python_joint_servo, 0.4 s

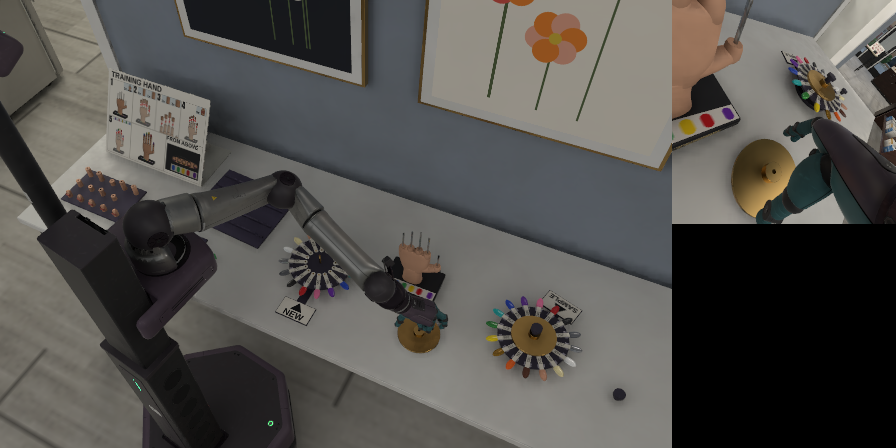R joints 23 105 -77 74 134 51 -62, 389 -548 52, -1 0 -100, 58 -82 -1, 96, tips 15 -12 123, 23 106 124, 6 106 125, -10 40 66, -22 39 59. Torso joints 814. Base. Camera -384 -880 1501, 50 39 -78, 57 -82 -4
arm.servo_j([0.405, 1.827, -1.339, 1.288, 2.341, 0.887, -1.077])
arm.gripper.move(0.096)
arm.move_thumb(0.015, -0.012, 0.123)
arm.move_index(0.023, 0.106, 0.124)
arm.move_middle(0.006, 0.106, 0.125)
arm.move_ring(-0.010, 0.040, 0.066)
arm.move_little(-0.022, 0.039, 0.059)
torso.move(0.814)
base.move(0.000, 0.000, 0.000)

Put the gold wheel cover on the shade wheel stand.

arm.servo_j([0.431, 1.852, -1.320, 1.252, 2.371, 0.873, -1.104])
arm.gripper.move(0.071)
arm.move_thumb(0.015, 0.006, 0.124)
arm.move_index(0.023, 0.089, 0.126)
arm.move_middle(0.006, 0.091, 0.126)
arm.move_little(-0.021, 0.039, 0.059)
